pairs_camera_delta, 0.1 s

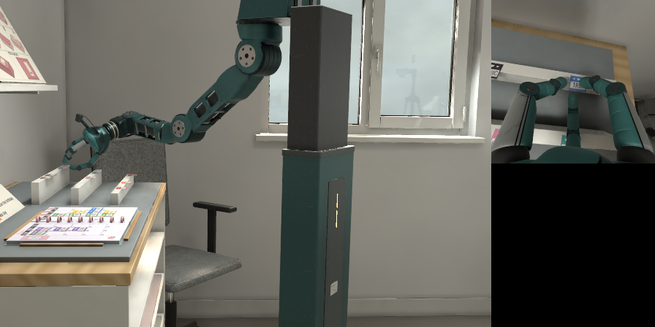R -581 -8 1973, -79 62 2, 14 15 98, 25, tips 0 -21 153, 18 10 152, -18 10 152. Base. Camera 1205, 2 -99 -12

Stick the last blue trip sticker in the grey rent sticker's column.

position x=-3 y=+9 z=+0 rotation rx=+0.0 ry=+0.0 rz=-0.1 grip=+1 thumb thumb_x=+0 thumb_y=+0 thumb_z=+0 index index_x=+0 index_y=+0 index_z=+0 middle middle_x=+0 middle_y=+0 middle_z=+0 | base forward=+0 left=+0 turn_left=+0.0
